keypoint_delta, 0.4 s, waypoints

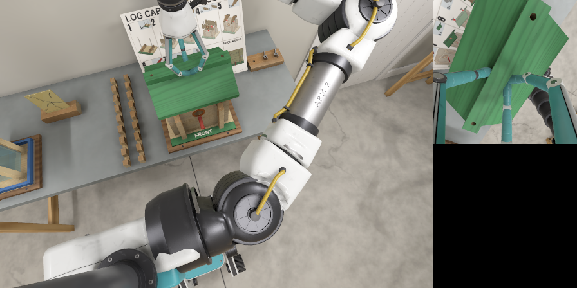R -94 513 425, 1 100 0, 28 0 -96, 19, tips 0 -32 199, 6 7 196, -4 7 196. Base. Camera 792, -3 93 36, 100 3 0

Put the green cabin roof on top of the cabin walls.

R498500499497500504500500495t500540486i492473491m508473490 B500500500
